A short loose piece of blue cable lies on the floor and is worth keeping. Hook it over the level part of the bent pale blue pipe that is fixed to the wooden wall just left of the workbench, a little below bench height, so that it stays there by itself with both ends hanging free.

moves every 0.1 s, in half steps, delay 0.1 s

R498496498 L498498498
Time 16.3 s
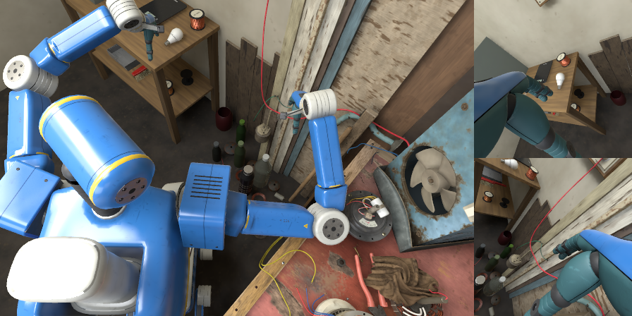C562 R554695393500600500500500600096t515488623i521606624m504606625e568694303 L435673448500600500500500400096t515512623i521394624m504394625e363656390

B501503497
B505510488
B511521476
B517531464
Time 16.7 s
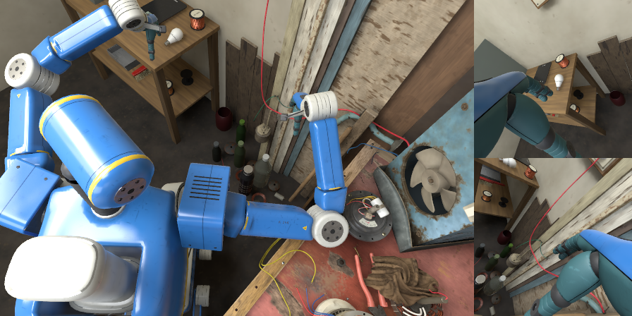C562 R555695391499600500502500600096t515488623i521606624m504606625e566694302 L437673449499600500498500400096t515512623i521394624m504394625e363656392

B522540453
L487498502 B525546445
B529552438
B532556433
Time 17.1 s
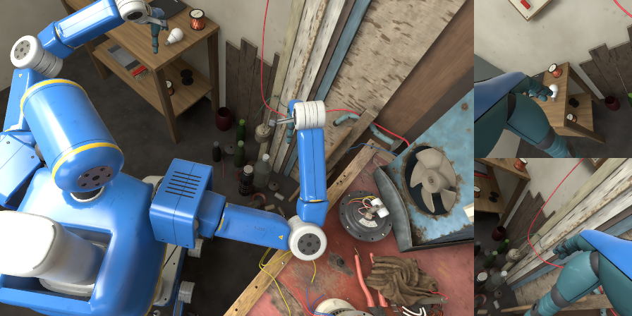C562 R549695381500600500519500598096t515488623i521606624m504606625e545694291 L442673458500600500481500402096t515512623i521394624m504394625e360656416

B533557430
B533556430
B532555432
B529551438
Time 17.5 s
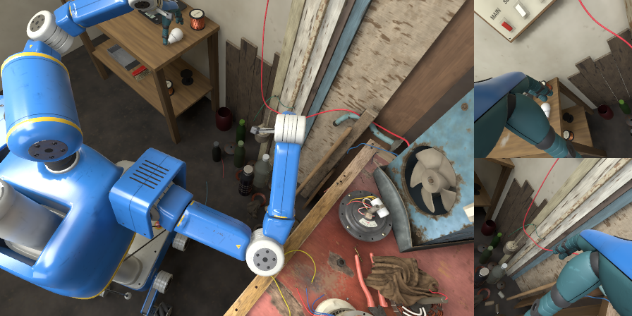C562 R542695372500600500537500593096t515488623i521606624m504606625e525694284 L451673467500600500463500407096t515512623i521394624m504394625e363656436

B526547444
B522540452
B517532462
B511522474
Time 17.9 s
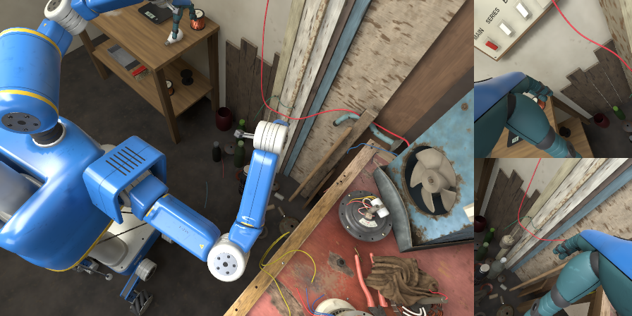C562 R534695365500600500551500586096t515488623i521606624m504606625e502694280 L460674473500600500449500414096t515512623i521394624m504394625e369655458

B506512486
B502504492
B500500487
B499499474
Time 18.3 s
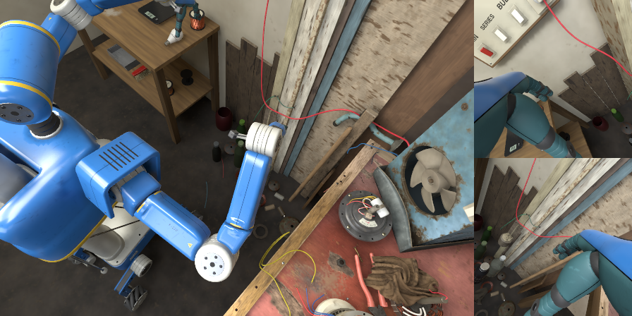C562 R532694362500600500555500583096t515488623i521606624m504606625e495694279 L463673474500600500445500416096t515512623i521394624m504394625e372655464

B499500460
B499501447
B499502437
B499502431
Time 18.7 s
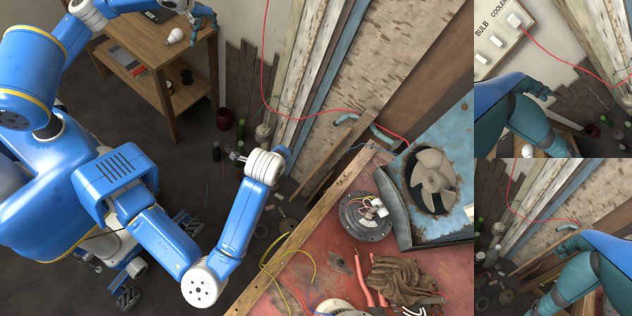C562 R534695340500600500566500575096t515488623i521606624m504606625e487694266 L480673460499600500434500425096t515512623i521394624m504394625e385655463

B499502427
B499501425
B499501427
B500501432
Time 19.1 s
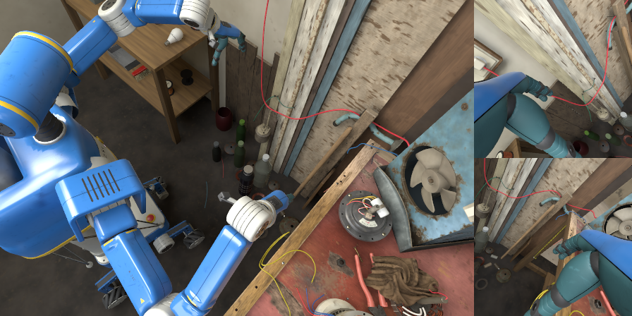C562 R528695306500600500580500560096t515488623i521606624m504606625e467694244 L501673435499600500420500440096t515512623i521394624m504394625e410655459

B500501438
B499501448
B499501462
B500500476
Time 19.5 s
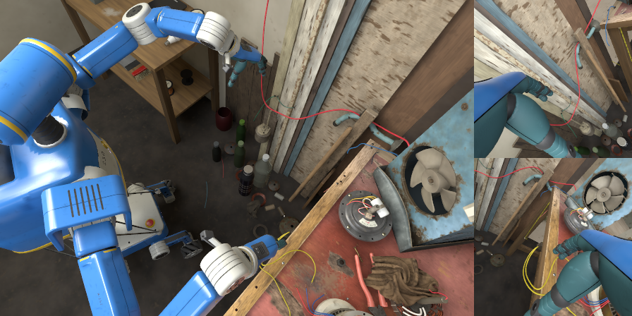C562 R519695280500600500589500545096t515488623i521606624m504606625e447694229 L515673412499600500411500455096t515512623i521394624m504394625e430655451

B500500490
hold
hold
hold
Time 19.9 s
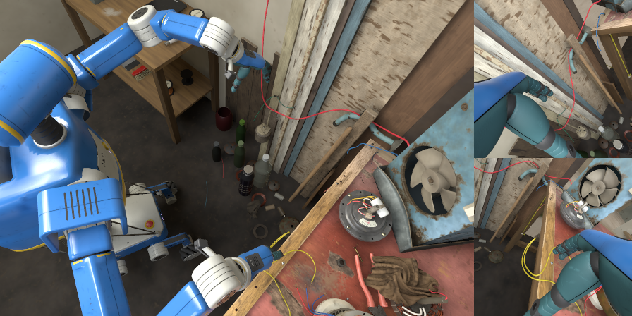C562 R517695276500600500591500542096t515488623i521606624m504606625e442694226 L517674408499600500409500458096t515512623i521394624m504394625e434656448

hold
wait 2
Li499500500m500507500
Li497500500m500533494
Li495500500m501556473
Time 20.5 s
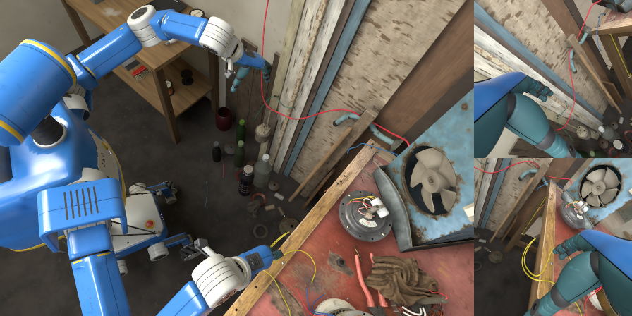C562 R517695276500600500591500542096t515488623i521606624m504606625e442694226 L516673408500600500409500458096t515512623i521394624m504395625e434656448

Li495500500m502551457
Lm503529460
hold
Lm500502492
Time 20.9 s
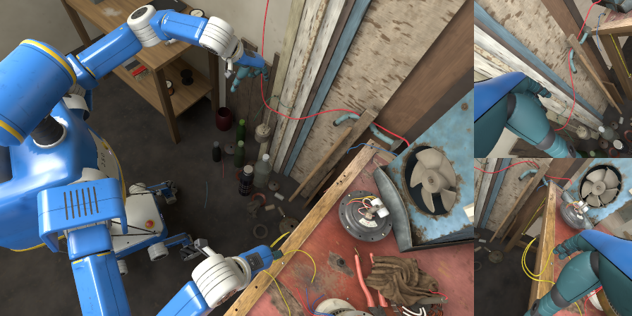C562 R517695277500600500591500542096t515488623i521606624m504606625e442694226 L516673408500600500409500458072t515512623i516395624m506455586e434655448

Lm500500494
hold
Lm500500497
hold
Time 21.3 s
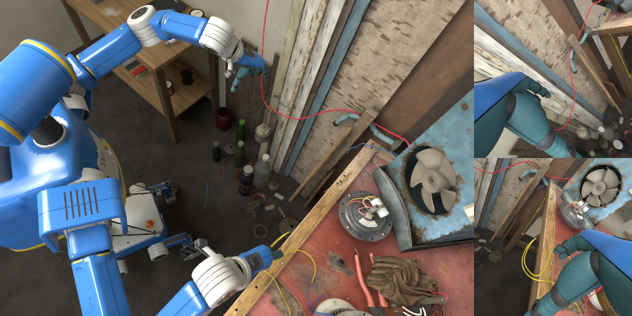C562 R517695277500600500591500542096t515488623i521606624m504606625e442694226 L516673408500600500409500458072t515512623i515395624m506456575e434655448

R497498504t500504501i500496501m500495500 L496500501t500496501i500508501
R493506515504500501500t500512501i500488501m500488500 L492514500500502500500t500488501i500517498
R487518532509500504500t500511501i500486501m500488500 L487534502t500489501i500516497
R481540563520500510500t500513500i500488500m500488500 L477568502500506500500t500488499i500515487
R473560591528500514500t500503500i500499500m500499500 L469600502500508500500t500490494i501513485
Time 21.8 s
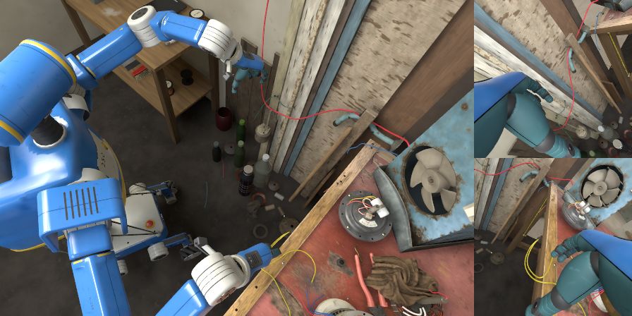C562 R516698281498600504591500542080t515499624i521592626m504595625e442696227 L515678408500600500409500459052t515501624i515412622m506456574e433660451

R468576610536500515500t500515501i500492501m500494500 L461624500500512500500t500488487i501511488
R466580616538500516500t500504500i500499500m500499500 L459632500500512500500t500488484i501510494e473572542
R464584619539500518500t501518499i500489500m500493500 L458636498498512500500t501489488i501509499e470570539
R464584619539500518500t500498499i500501499m500497500 L458636498498512500500t501488493i501505499
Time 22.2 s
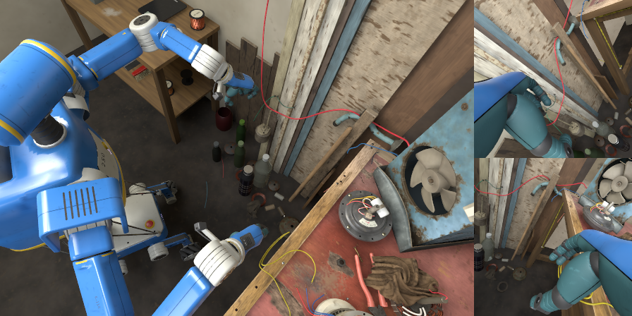C562 R511711299489597524591500542064t515509625i521587626m504590625e441704228 L509699408500600501406500465032t516488613i516426608m506456574e429670458

R463586621539500518500t500508499i500495499m500494499 L458636498498512500500t501490497i501505500
R465586622541500519500t499492500i500503500m500499500 L459638500500512500500t500493499i500501500
R465586622539500518500i500502500 L460638498500512500500t500499499i501505499m500500499
R465586622539500518500t500493500 L460636498500512500500t500503500i500502500m500501500e467570514
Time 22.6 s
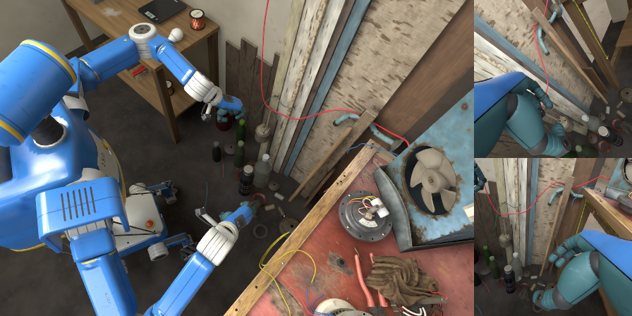C562 R504727324477585547591501542055t515514624i521584625m504585625e440719234 L502726407500600500404500472016t517476606i517432608m506456574e422685464

R465586622540500516500m500501500 L459634500500512500500t501499500i500501500m500500501e465566511
R465588622540502516500 L457636499500512500500t501497500m500500501e463564509
R465590622540502516500 L457638499500512500500
R465590622539500518500 L458636498500512500500t500495498i501505498m500500499
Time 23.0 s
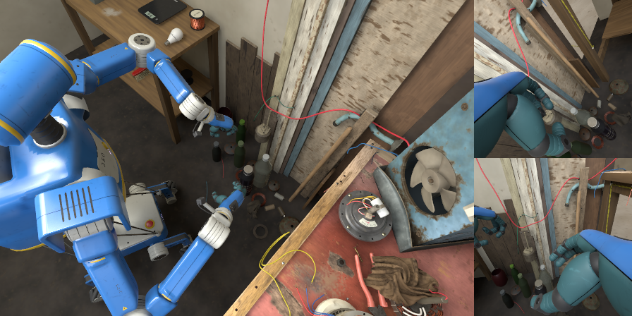C562 R498744348468566568590500543064t515507624i521586625m504586625e437737246 L494753407500600500402500480014t517475606i518434607m506457575e416698467

R466588620537500518500 L460636498500512500500t500499500i500500501
R467582612534500515500 L460636498500512500500i500499501e463568490
R474564587526502511500 L460636498498512500500e464562489
R482544560519502508500 L460634498498512498500m500500501e467562483
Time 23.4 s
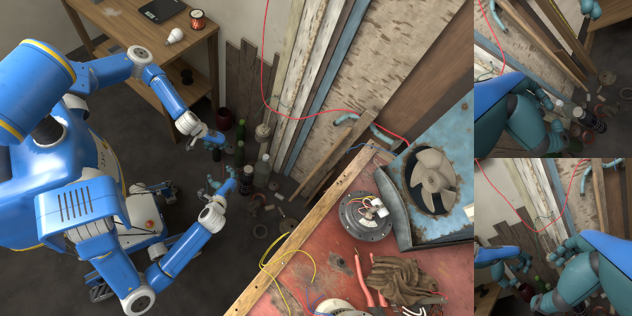C562 R490762374461541582590500543064t515507624i521587625m504587625e429753267 L485784407500600500401500489012t518472606i518434608m506457574e407715465

R490522531 L460636498500512498500e466564479
L460634498500512500500e469564473
R498500500500500500500 L460630498500512500500e470562467
L462622498500510500500e472558466
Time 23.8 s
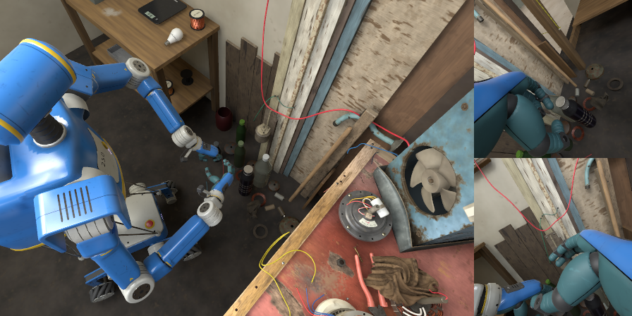C562 R489766380460535585591499542064t515507624i521587625m504587625e427755270 L478811406500600500400500498012t518472606i518434608m506457575e400728460

L470598498500508498500e480548469
L480566498500506498500
L490532500
hold
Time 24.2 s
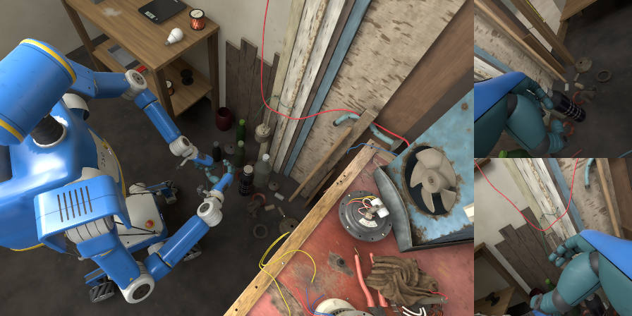C562 R489766380460534585591500542064t515507624i521587625m504587625e427755270 L472828406500600500400500503012t518472606i518434608m506457575e397735456

R498496500 L500498502500500500500
hold
hold
hold
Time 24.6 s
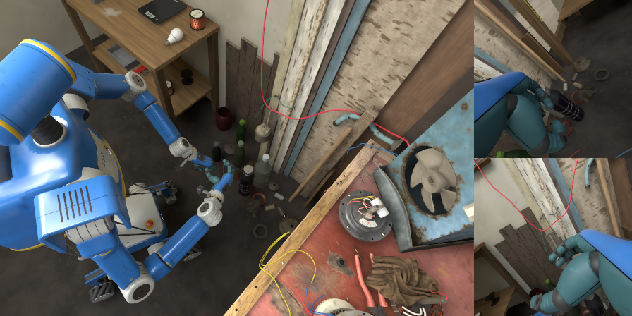C562 R489766380460534585591500542064t515507624i521587625m504587625e427755270 L472829406500600500400500503012t518472606i518434608m506457575e397735456

hold
R498496500 L500494500
R498494500
hold
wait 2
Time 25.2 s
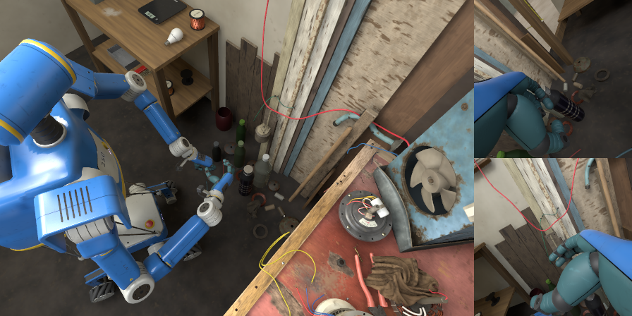C562 R489766380460534585591500542064t515507624i521587625m504587625e427755270 L472829406500600500400500503012t518472606i518434608m506457575e397735456

R498500500 L498498500
R498504500e497508504 L498504500
R498514500e497516504 L498512500e500516498
R500522500e499526504 L498522498e500526500
R500530500e500534502 L500530498e500534500
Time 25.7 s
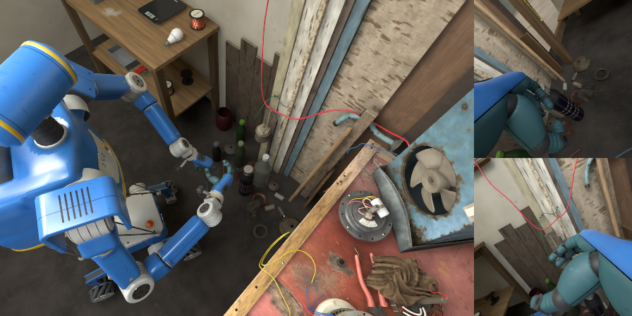C562 R488768380460535585591500542064t515507624i521587625m504587625e427757270 L472831406500600500400500503012t518472606i518434608m506457575e397736456

R500538500e500542502 L500540500e500542498
R498548500e500544500 L500548500e500548498
R498556500e500548502 L498556500e499552494
R498550500e500546500 L498550500e501550496
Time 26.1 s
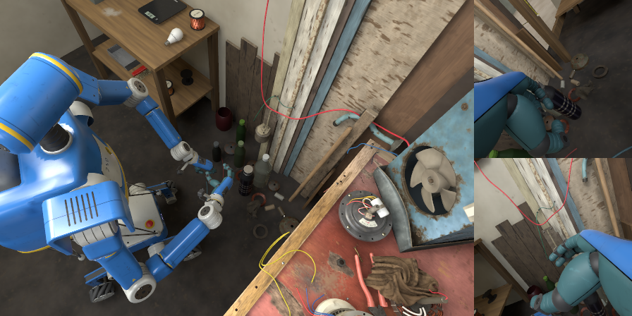C562 R489777380460534585591500542064t515507624i521587625m504587625e427764271 L472839406500600500400500503012t518472606i518434608m506457575e397744455

R498546500e500546502 L498546500e500546498
R498540500e500546500 L500540500e502544500
R498542500e500546500 L500542500e500546500
R500542500e502546500 L500542500e500546500
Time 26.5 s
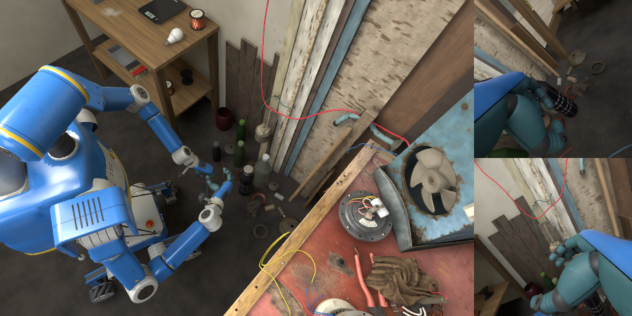C562 R488786380460534585591500542064t515507624i521587625m504587625e426773271 L472849406500600500400500503012t518472606i518434608m506457575e397753455

R500544500e502546500 L498544500e500546500
R500542500e502546500 L498542500e500546500
R498544500e500546500 L500544500e500546500
R498542500e500546500 L500542500e500546500
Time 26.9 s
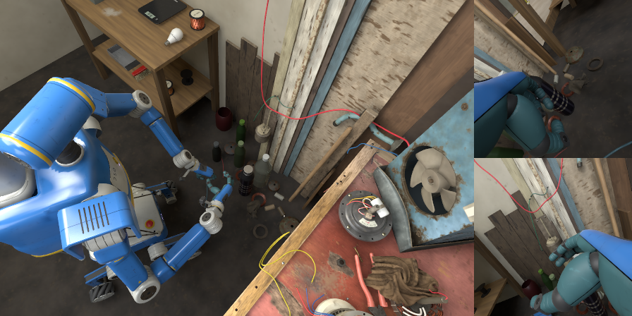C562 R489796380460534585591500542064t515507624i521587625m504587625e427784271 L472859406500600500400500503012t518472606i518434608m506457575e397764455

R498542500e500546500 L500542500e502544500
R498544500e500546500 L498544500e500546500
R500542500e500546500 L500542500e500546500
R500544500e500546500 L498544500e500546500
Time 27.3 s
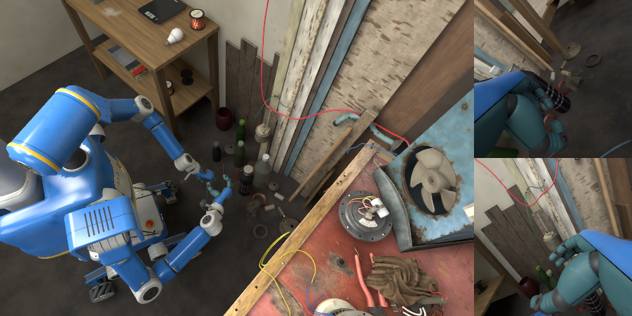C562 R488804380460534585591500542064t515507624i521587625m504587625e426791271 L472867406500600500400500503012t518472606i518434608m506457575e397771455

R500542500e502546500 L500542500e502546500
R498544500e500546500 L500544500e500546500
R498542500e500546500 L500542500e500546500
R498544500e500546500 L498544500e500546500
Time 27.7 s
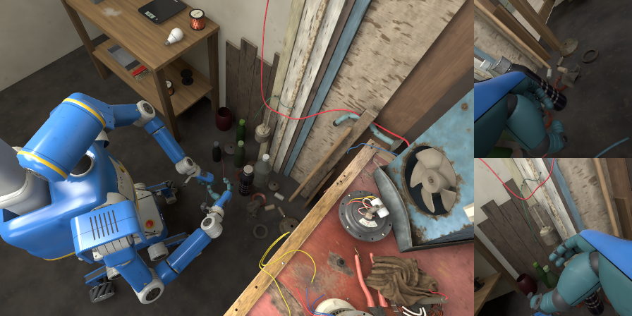C562 R488814380460534585591500542064t515507624i521587625m504587625e426802271 L472877406500600500400500503012t518472606i518434608m506457575e397782455

R500544500e500546500 L498544500e500546500
R500542500e500546500 L500542500e500546500
R500540500e500546500 L500540500e502544500
R498540500e500546500 L500540500e502544500
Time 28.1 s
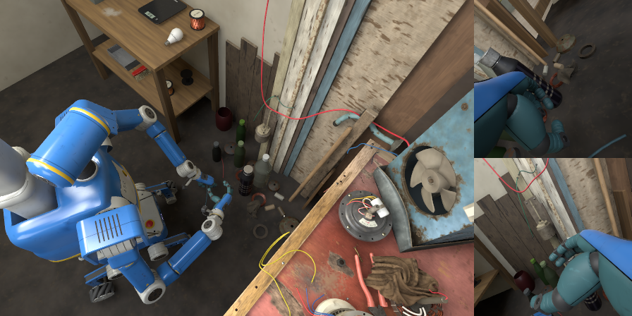C562 R489822380460534585591500542064t515507624i521587625m504587625e426809271 L472885406500600500400500503012t518472606i518434608m506457575e397789455

R498544500e500546500 L500544500e500546500
R498546500e500546500 L500546500e500548500
R500544500e500546500 L500544500e500546500
R500542500e502546500 L500542500e500544500
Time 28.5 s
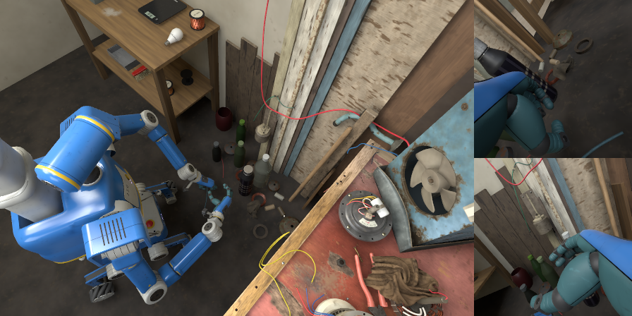C562 R488831380460534585591500542064t515507624i521587625m504587625e426818271 L472894406500600500400500503012t518472606i518434608m506457575e397798455

R500536500e502544500 L500536500e501542504
R498528500e502544498 L498528500e501536506
R498518500e502532498 L498518500e501526506
R498508500e502516500 L500510500
